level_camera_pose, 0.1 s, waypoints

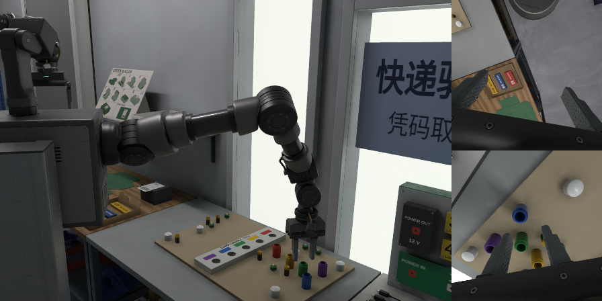R 245 621 1096, 0 100 0, -98 0 -19, 45. L -597 196 1339, 0 100 0, -98 0 -19, 110. Base. Camera 737, 0 25 97, 100 0 0
R561655524500600500402500481045 L351549585500600500402500481110 B500500500

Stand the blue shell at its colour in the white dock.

R563659522500600500402500481045 L350549585
